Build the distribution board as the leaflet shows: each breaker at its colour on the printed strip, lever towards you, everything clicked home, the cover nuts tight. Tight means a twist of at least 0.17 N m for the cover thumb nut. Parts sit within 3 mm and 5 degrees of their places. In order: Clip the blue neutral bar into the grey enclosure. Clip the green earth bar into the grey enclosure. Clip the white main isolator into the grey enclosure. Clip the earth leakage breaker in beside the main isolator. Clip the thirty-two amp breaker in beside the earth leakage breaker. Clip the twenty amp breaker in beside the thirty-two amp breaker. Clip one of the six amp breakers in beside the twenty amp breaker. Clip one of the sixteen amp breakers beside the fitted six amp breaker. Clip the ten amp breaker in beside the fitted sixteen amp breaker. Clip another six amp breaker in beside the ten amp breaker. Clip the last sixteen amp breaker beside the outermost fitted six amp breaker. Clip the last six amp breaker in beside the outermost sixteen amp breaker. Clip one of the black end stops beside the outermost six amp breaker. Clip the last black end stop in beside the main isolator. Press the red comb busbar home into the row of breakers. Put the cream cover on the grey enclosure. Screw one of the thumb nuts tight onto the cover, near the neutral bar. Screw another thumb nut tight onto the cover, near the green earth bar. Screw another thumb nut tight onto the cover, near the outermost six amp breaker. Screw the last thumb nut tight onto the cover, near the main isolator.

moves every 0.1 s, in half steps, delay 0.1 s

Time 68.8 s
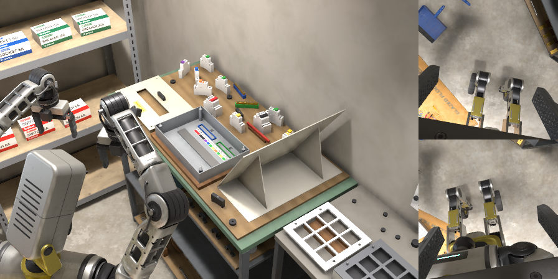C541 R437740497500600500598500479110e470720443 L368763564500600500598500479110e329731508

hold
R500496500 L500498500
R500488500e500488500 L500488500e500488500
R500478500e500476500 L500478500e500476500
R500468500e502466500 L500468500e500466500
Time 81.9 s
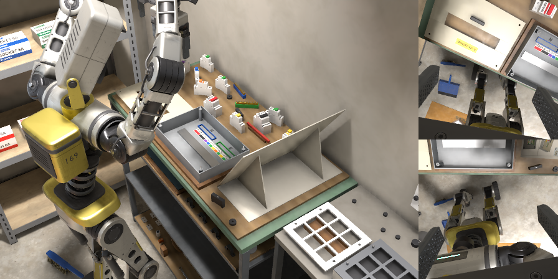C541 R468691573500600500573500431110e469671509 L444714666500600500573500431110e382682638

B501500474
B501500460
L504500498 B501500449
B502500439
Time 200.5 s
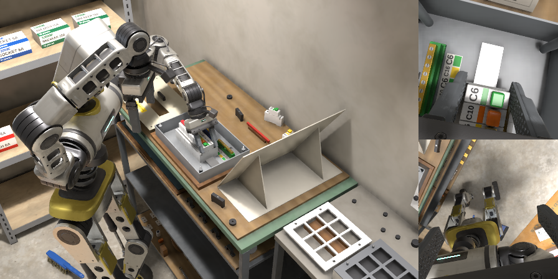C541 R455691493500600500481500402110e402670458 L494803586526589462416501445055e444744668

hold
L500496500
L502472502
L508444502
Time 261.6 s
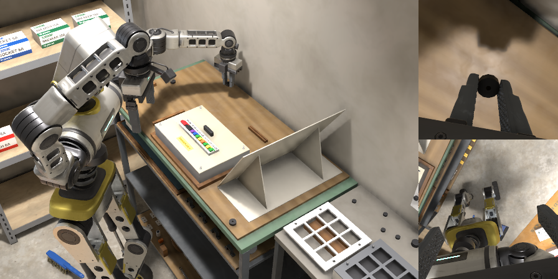C541 R455691493500600500481500402110e402670458 L513796681501600501582500443024e442736670

L437472423498420500500
L433490419498414500500
L431498417498412502500e446508510
Re502506504 L431504417498414502500e452512508
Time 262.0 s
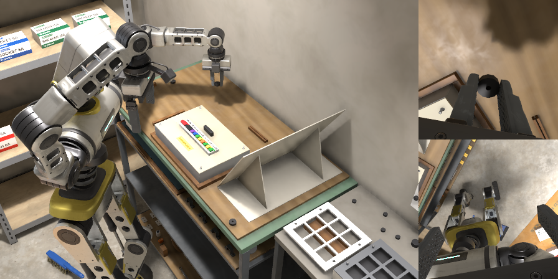C541 R455691493500600500481500402110e402670458 L501788666501600501600499496024e429735674

L435508421498418500500e458506504
L447514436498432500500e470500500
L462520454498452502500e482502500
L482514474498474502500e492502500
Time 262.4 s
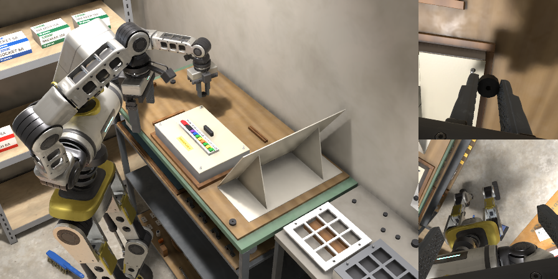C541 R455691493500600500481500402110e402670458 L487789650500600501585499552024e420737675

Le498502500
hold
L500502500500500500500
hold
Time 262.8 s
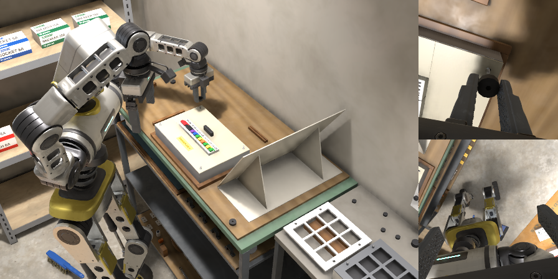C541 R455691493500600500481500402110e402670458 L485791646499600500579500562024e419737675

L500504500
L500522500
L502540498
L502540498
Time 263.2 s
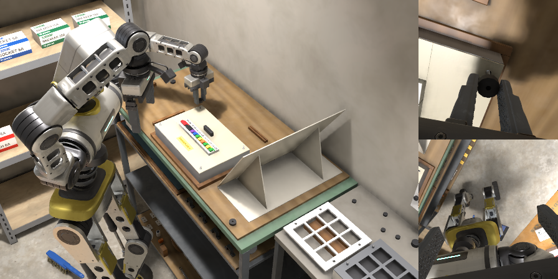C541 R455691493500600500481500402110e402670458 L485795646500600501579500562024e419737675

L500526500
L500512500
hold
L498510500498500500500
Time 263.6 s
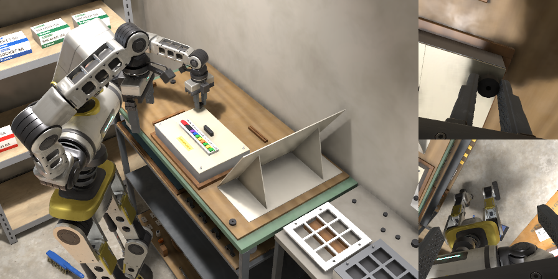C541 R455691493500600500481500402110e402670458 L485798646500600501579499562024e420737675

hold
hold
L498506500
L500504500
